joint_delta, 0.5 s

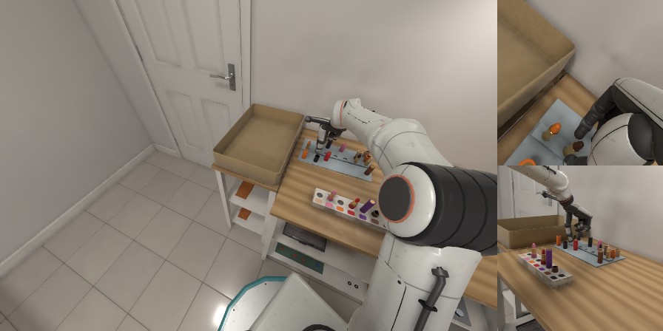R joints -34 31 79 -18 39 2, 679 423 50, 0 0 -100, 89 45 -1, 14, tips 22 42 177, 22 92 178, 9 61 105, -14 57 94, -30 56 84. Torso joints 347. Base. Camera -4 214 611, 46 47 -75, 72 -70 0

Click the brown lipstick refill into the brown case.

R500502503500493504488t500508500i501489500m500500500r500500499l500501499 B500500500
